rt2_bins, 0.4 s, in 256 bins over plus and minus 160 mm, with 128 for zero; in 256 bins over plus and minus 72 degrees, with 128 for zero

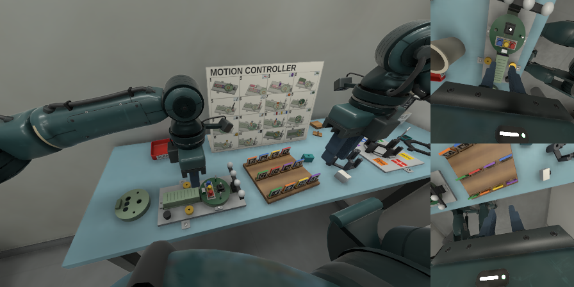R 250 -369 174, -1 -1 -100, -10 -99 1, 28. L 347 -52 106, 0 0 -100, -100 10 0, 28. Base. Head -19 40. Camera 110 -28 413, 72 -25 -64, -32 -95 0

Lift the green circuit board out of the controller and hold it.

0 128 128 128 128 128 128 189 126 118 114 128 128 128 191 128 128 128 128 128
